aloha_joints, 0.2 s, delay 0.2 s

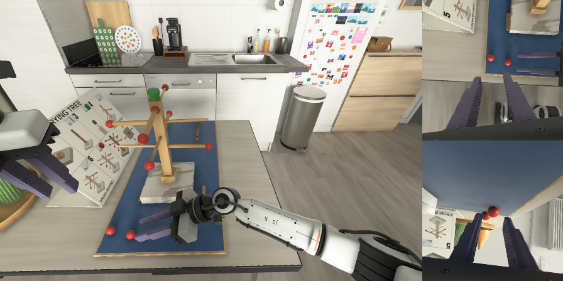R joints 49 13 -73 78 -84 38 -55, 439 190 45, -2 88 -47, -100 -2 0, 36. L joints 130 69 -107 126 101 -91 -112, 393 289 274, 24 0 -97, 21 -98 5, 36. Torso joints 330. Base. Head 0 36. Camera 158 0 555, 81 0 -59, 0 -100 0
[2.268, 1.210, -1.868, 2.199, 1.771, -1.584, -1.955, 0.28, 0.850, 0.223, -1.279, 1.370, -1.465, 0.669, -0.960, 0.28, 0.330, 0.000, 0.000, 0.000, -0.001, 0.627]

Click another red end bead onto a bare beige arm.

[2.268, 1.210, -1.868, 2.199, 1.771, -1.583, -1.955, 0.28, 0.834, 0.117, -1.294, 1.252, -1.478, 0.635, -0.990, 0.28, 0.330, 0.000, 0.000, 0.000, -0.001, 0.627]
